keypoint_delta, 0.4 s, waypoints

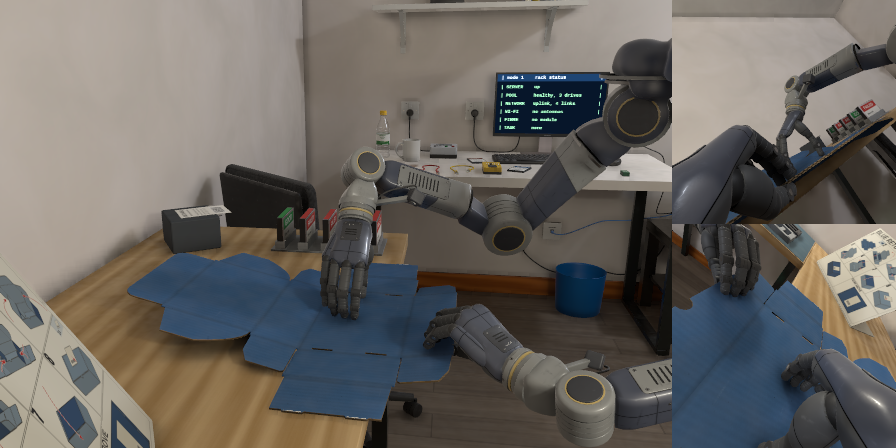R 30 422 998, -1 100 0, -24 0 -97, 76, tips 15 1 125, 21 92 125, 4 91 124, -12 92 122, -28 93 107. L 158 424 852, -51 50 70, 34 86 -37, 0, tips 15 -39 123, 20 -54 125, 5 -54 125, -13 -52 121, -28 -52 110. Base. Camera 1238, 0 27 96, 100 1 0

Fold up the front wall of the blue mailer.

R500511502501500495503500504t500502500i500500501m500500501r500500500 L449440511563545487552554490t500482493i499512495m500503498r500501500l500499500 B500500500
